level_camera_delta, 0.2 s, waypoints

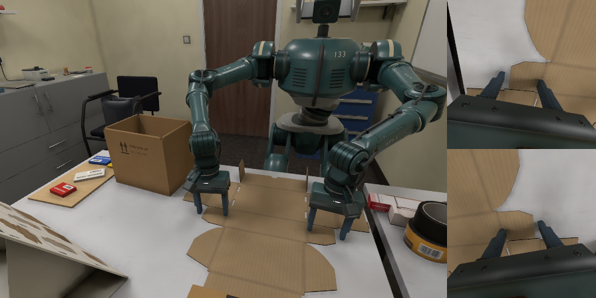R -42 463 561, 7 100 -2, -97 7 22, 67. L 252 461 473, -6 100 1, -93 -6 35, 68. Base. Camera 478, -1 43 90, 100 2 0

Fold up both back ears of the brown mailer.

R500506500500500500501 L501505501 B500500500
